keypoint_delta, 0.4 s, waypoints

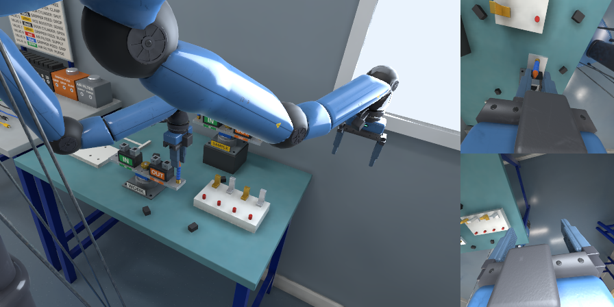R 403 460 752, 0 100 0, 88 0 -47, 94. L -116 610 863, 0 100 0, -46 0 -89, 25. Base. Camera 779, 5 55 84, 100 -10 0

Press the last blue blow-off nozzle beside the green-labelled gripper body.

R500500500 L481475513490500493504500510 B500500500
